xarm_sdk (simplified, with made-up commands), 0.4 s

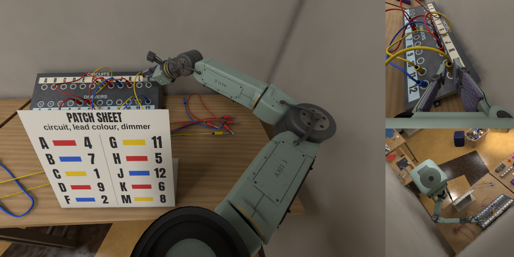R 836 171 996, 50 73 -46, 85 -34 40, 15. Base. Head -2 47. Camera 236 -3 1311, 68 -2 -73, -3 -100 0
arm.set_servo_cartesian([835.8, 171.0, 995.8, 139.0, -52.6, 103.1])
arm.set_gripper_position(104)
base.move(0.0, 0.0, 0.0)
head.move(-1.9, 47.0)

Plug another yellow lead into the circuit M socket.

arm.set_servo_cartesian([846.9, 169.8, 975.6, 138.9, -52.6, 103.1])
arm.set_gripper_position(0)
base.move(0.2, 0.1, 0.0)
